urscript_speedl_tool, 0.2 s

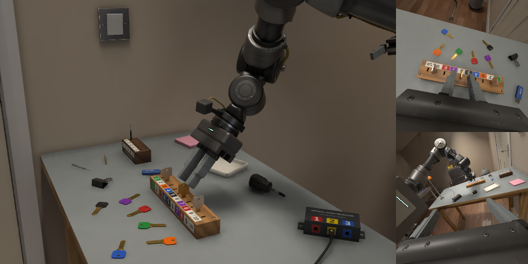R 544 183 1228, -69 19 -70, -67 20 72, 110. L -18 379 829, -58 76 -29, -45 0 89, 28. Camera 452, 0 32 95, 100 0 0

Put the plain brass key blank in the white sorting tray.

speedl(in_tool([0.000, 0.000, 0.000, 0.00, 0.00, 0.00]), a=5) # right
rq_move(0) # right
speedl(in_tool([-0.008, 0.002, 0.056, 0.00, 0.00, 0.00]), a=5) # left
rq_move(189) # left
